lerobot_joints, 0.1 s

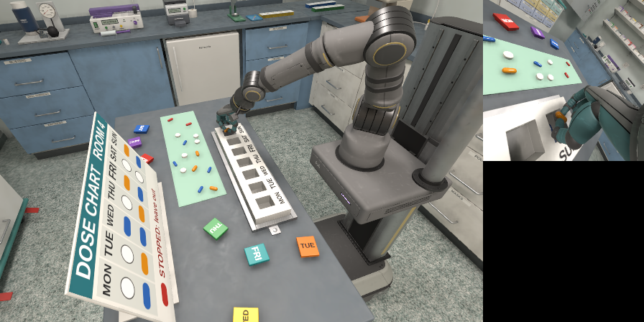R joints -44 26 -72 119 3 22 38, 443 -204 34, 0 0 -100, 49 -87 0, 3, tips 14 26 91, 16 47 92, 5 37 53. Torso joints 496. Base. Camera 607 486 536, -22 -71 -67, -95 31 -2
{"j1.pos": -44.0, "j2.pos": 25.6, "j3.pos": -72.3, "j4.pos": 119.2, "j5.pos": 3.5, "j6.pos": 22.4, "j7.pos": 37.6, "grip.pos": 4, "thumb_x.pos": 14.1, "thumb_y.pos": 26.5, "thumb_z.pos": 90.7, "index_x.pos": 15.7, "index_y.pos": 46.6, "index_z.pos": 92.2, "middle_x.pos": 5.3, "middle_y.pos": 37.4, "middle_z.pos": 53.4, "t1.pos": 496.5, "forward.pos": 0.0, "left.pos": 0.0, "turn_left.pos": 0.0}

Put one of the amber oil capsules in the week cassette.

{"j1.pos": -43.9, "j2.pos": 25.6, "j3.pos": -72.3, "j4.pos": 119.2, "j5.pos": 3.5, "j6.pos": 22.5, "j7.pos": 37.6, "grip.pos": 7, "thumb_x.pos": 14.3, "thumb_y.pos": 25.4, "thumb_z.pos": 90.6, "index_x.pos": 15.7, "index_y.pos": 49.6, "index_z.pos": 92.2, "middle_x.pos": 5.3, "middle_y.pos": 37.5, "middle_z.pos": 53.4, "t1.pos": 496.5, "forward.pos": 0.0, "left.pos": 0.0, "turn_left.pos": 0.0}
